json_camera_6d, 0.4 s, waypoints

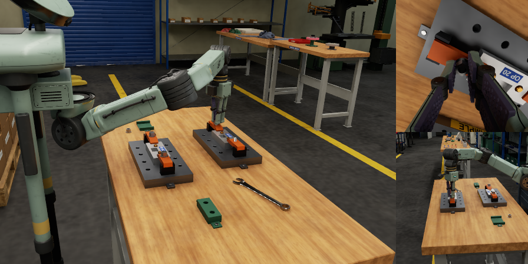R 74 -53 1415, -3 93 35, 73 26 -63, 16. Base. Camera 540, 3 -94 -35
{"arm": {"position": [0.074, -0.053, 1.415], "rotation": [0.686, -0.239, 0.687, 0.727, 0.262, -0.635], "gripper": 0.016}, "base": [0.000, 0.000, 0.000]}

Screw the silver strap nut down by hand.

{"arm": {"position": [0.074, -0.053, 1.415], "rotation": [0.990, 0.075, -0.117, -0.136, 0.345, -0.929], "gripper": 0.000}, "base": [0.000, 0.000, 0.000]}
